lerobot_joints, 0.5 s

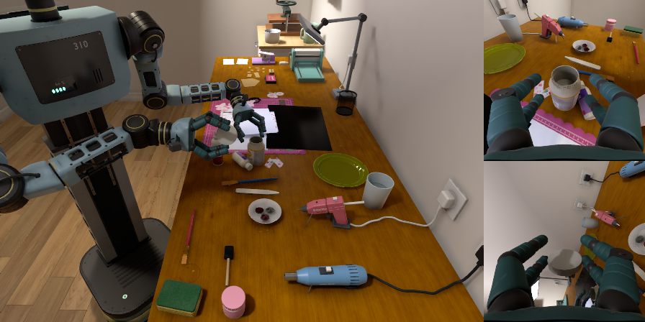R joints 49 9 -86 103 152 46 65, 450 214 289, 69 72 -8, 9 -20 -98, 47, tips 19 -32 131, 19 31 131, -19 34 131, -19 -33 131. L joints -26 5 62 100 89 -81 5, 295 480 107, 84 -33 -43, -36 -93 0, 69, tips 19 44 131, 19 -41 132, -19 -41 132, -19 41 132. Torso joints 744. Camera 949 -197 711, -57 54 -61, 69 72 -1
{"right_j1.pos": 48.7, "right_j2.pos": 8.8, "right_j3.pos": -85.6, "right_j4.pos": 103.3, "right_j5.pos": 152.4, "right_j6.pos": 45.7, "right_j7.pos": 65.1, "right_grip.pos": 42, "right_thumb_x.pos": 18.6, "right_thumb_y.pos": -31.5, "right_thumb_z.pos": 131.1, "right_index_x.pos": 18.6, "right_index_y.pos": 31.2, "right_index_z.pos": 130.8, "right_middle_x.pos": -18.6, "right_middle_y.pos": 33.7, "right_middle_z.pos": 131.5, "right_ring_x.pos": -18.6, "right_ring_y.pos": -32.5, "right_ring_z.pos": 131.1, "left_j1.pos": -26.3, "left_j2.pos": 4.7, "left_j3.pos": 62.4, "left_j4.pos": 99.9, "left_j5.pos": 89.3, "left_j6.pos": -81.3, "left_j7.pos": 5.0, "left_grip.pos": 62, "left_thumb_x.pos": 18.6, "left_thumb_y.pos": 44.0, "left_thumb_z.pos": 131.4, "left_index_x.pos": 18.6, "left_index_y.pos": -41.3, "left_index_z.pos": 131.7, "left_middle_x.pos": -18.6, "left_middle_y.pos": -41.3, "left_middle_z.pos": 131.9, "left_ring_x.pos": -18.6, "left_ring_y.pos": 41.4, "left_ring_z.pos": 131.8, "t1.pos": 744.0}

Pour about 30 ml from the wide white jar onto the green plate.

{"right_j1.pos": 48.7, "right_j2.pos": 8.9, "right_j3.pos": -85.6, "right_j4.pos": 103.4, "right_j5.pos": 152.3, "right_j6.pos": 45.7, "right_j7.pos": 65.2, "right_grip.pos": 42, "right_thumb_x.pos": 18.6, "right_thumb_y.pos": -31.9, "right_thumb_z.pos": 131.3, "right_index_x.pos": 18.6, "right_index_y.pos": 31.6, "right_index_z.pos": 130.9, "right_middle_x.pos": -18.6, "right_middle_y.pos": 11.5, "right_middle_z.pos": 126.5, "right_ring_x.pos": -18.6, "right_ring_y.pos": -10.5, "right_ring_z.pos": 126.1, "left_j1.pos": -22.2, "left_j2.pos": 4.6, "left_j3.pos": 57.7, "left_j4.pos": 94.1, "left_j5.pos": 85.7, "left_j6.pos": -77.2, "left_j7.pos": 1.3, "left_grip.pos": 70, "left_thumb_x.pos": 18.6, "left_thumb_y.pos": 47.2, "left_thumb_z.pos": 131.4, "left_index_x.pos": 18.6, "left_index_y.pos": -47.3, "left_index_z.pos": 131.5, "left_middle_x.pos": -18.6, "left_middle_y.pos": -47.0, "left_middle_z.pos": 131.8, "left_ring_x.pos": -18.6, "left_ring_y.pos": 47.1, "left_ring_z.pos": 131.6, "t1.pos": 744.1}
